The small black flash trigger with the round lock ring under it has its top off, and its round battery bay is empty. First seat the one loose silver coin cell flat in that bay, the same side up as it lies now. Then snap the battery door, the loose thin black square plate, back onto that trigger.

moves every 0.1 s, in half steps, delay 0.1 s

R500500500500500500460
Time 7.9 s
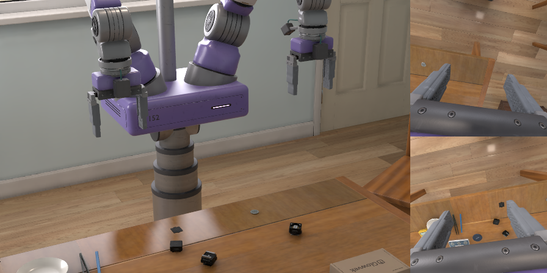C520 R452615572500600500591500542094e428524636 L564611626500600500591500542094e551520692

R510504498498498500460
R524510495496494498460
R546518487492486496500
R570528482486478492500
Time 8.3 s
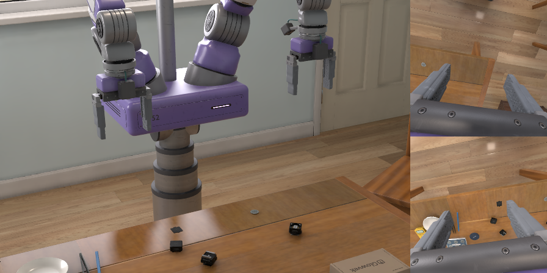C520 R456616571501600498589500545088e429525635 L564611626500600500591500542094e551520692

R589534478482474490465
R595536476482474488500
R597538476482472488500
R597538476482472486500
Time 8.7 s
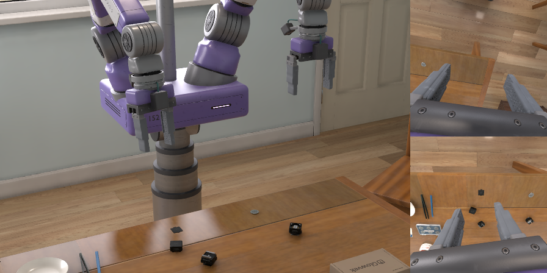C520 R475624567510599487579500561053e435528631 L564611626500600500591500542094e551520692

R599538476484472486500
R597538474484472484500
R597538476486472484500
R595538476486472482500
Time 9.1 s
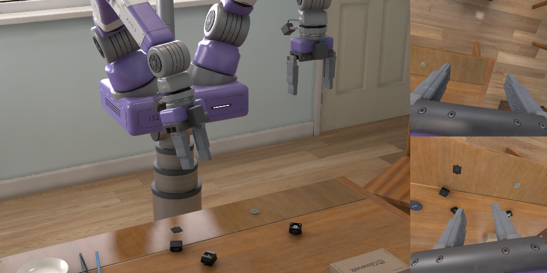C520 R496633561525595479564500577046e441535624 L564611626500600500591500542094e551520692

R595538476486472482500
R595538474488472482500
R595538476488472480500
R593538476490472480500
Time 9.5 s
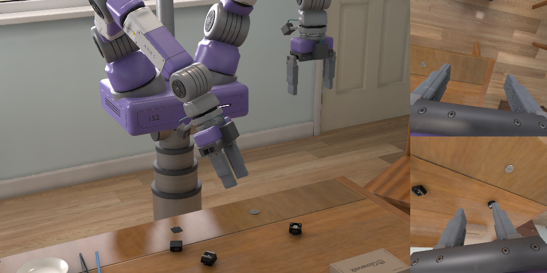C520 R518641556542588479546500589046e447548615 L564611626500600500591500542094e551520692

R591536476492474480500
R585536476492476482500
R564528481494480484500
R542518489496486490500
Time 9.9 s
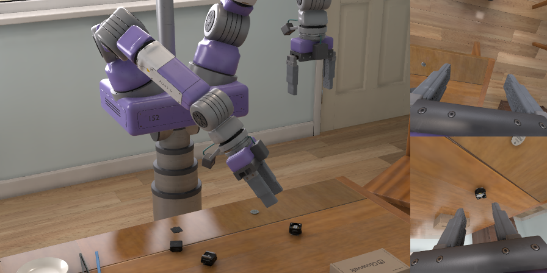C520 R537649552557580484528500596046e452569608 L564611626500600500591500542094e551520692

R520508492498494494500
hold
hold
hold
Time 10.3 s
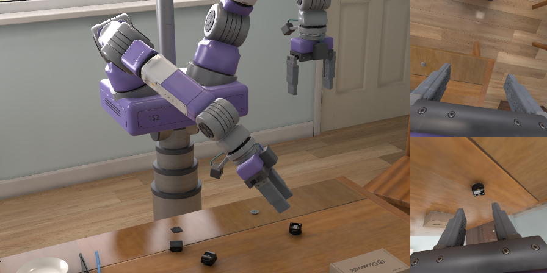C520 R541651551561578485523500597046e455577607 L564611626500600500591500542094e551520692

R506508496500502500500
R514516494500506500500
R526526493500510500500
R532534489500514500500
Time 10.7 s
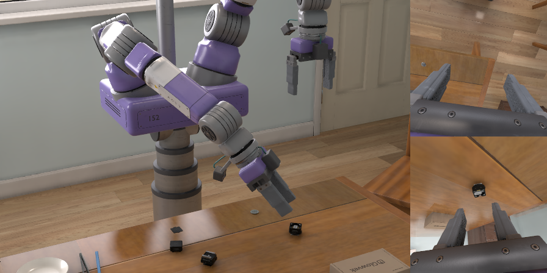C520 R544654549561578483527500596046e459580608 L564611626500600500591500542094e551520692

R530536491500514500500
R522532493500510500500
R510526494500506500500
R502522498
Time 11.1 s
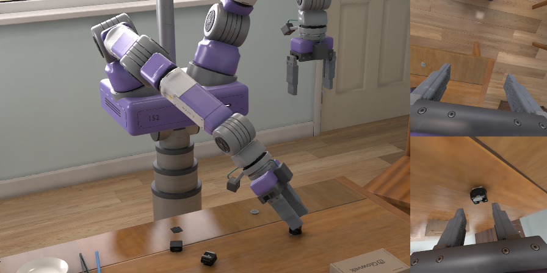C520 R549661548559578479535499594046e466587610 L564611626500600500591500542094e551520692

R500516498
R500510500
hold
hold
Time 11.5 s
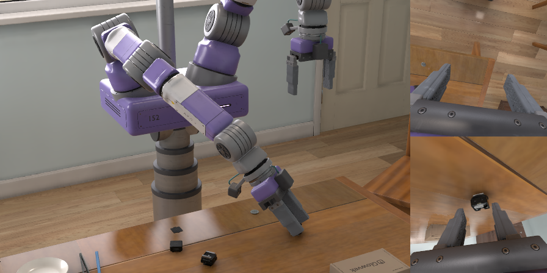C520 R549663548559578478535500594046e466588610 L564611626500600500591500542094e551520692

hold
R500494500
R500488500
R498484502500502500500
R494484506500504500500
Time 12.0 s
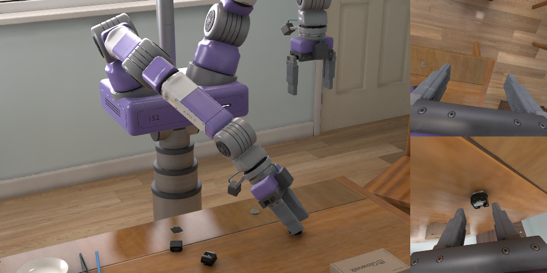C520 R549662548559578478535500594046e466587610 L564611626500600500591500542094e551520692

R492492508498506500500
R492504508
R494512506500502500500
R496516502
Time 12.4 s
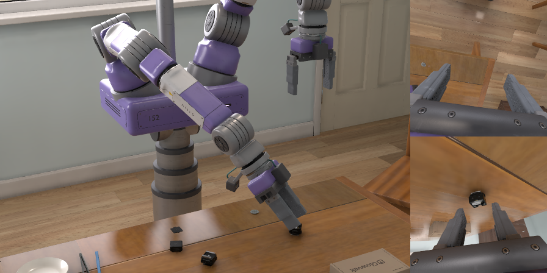C520 R547661549558578476538500592046e464582609 L564611626500600500591500542094e551520692

R500514500
R502508500
hold
hold
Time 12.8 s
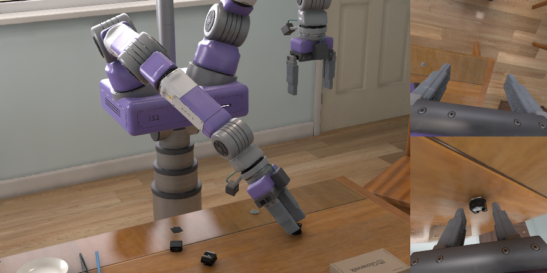C520 R547663550558578476538500592046e464584609 L564611626500600500591500542094e551520692

hold
R500500500500500500496
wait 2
R500500500500500500496
hold
R500500500500500500496
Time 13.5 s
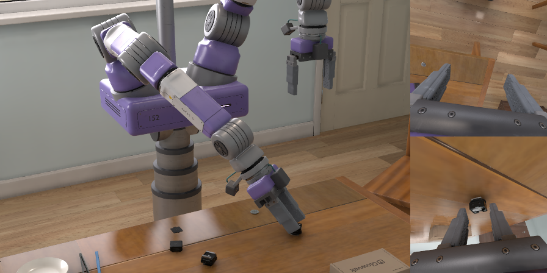C520 R547663550558578476538500592039e464584609 L564611626500600500591500542094e551520692

hold
R500500500500500500496
hold
R500500500500500500496
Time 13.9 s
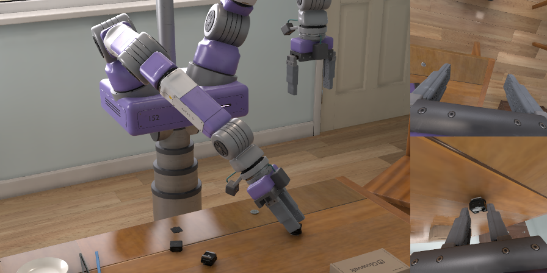C520 R547663550558578476538500592031e464584609 L564611626500600500591500542094e551520692

hold
R500500500500500500496
hold
R500500500500500500496
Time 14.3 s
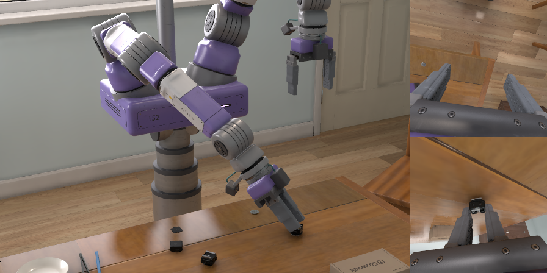C520 R547663550558578476538500592025e464584609 L564611626500600500591500542094e551520692

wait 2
R500498500
R498494500500502500500
R498492500500508500500
R498490500500518500500
R498492500500526500500
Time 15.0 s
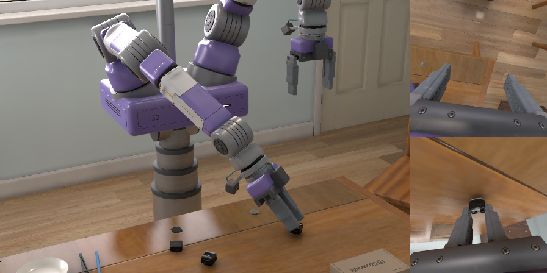C520 R547662549558577474541500591025e464582609 L564611626500600500591500542094e551520692

R496494500500532500500
R494498502502536502500
R492498500500538502500
R492498500500540500500
